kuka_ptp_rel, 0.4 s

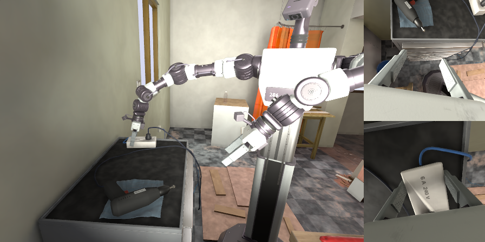R joints 37 84 -72 55 -46 7 -58, 305 -768 989, 14 -20 -97, -82 -57 0, 84. L joints 99 11 -114 102 -27 -3 -79, 494 -145 1160, 11 -63 -77, -98 -18 0, 80. Torso joints 937. Camera 1059 -3 1463, -83 -47 -31, -50 87 2

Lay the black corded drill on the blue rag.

R: PTP_REL {A1 0.29, A2 -0.69, A3 0.55, A4 0.34, A5 -0.93, A6 -1.80, A7 2.92}
R: GRIP(76.8)
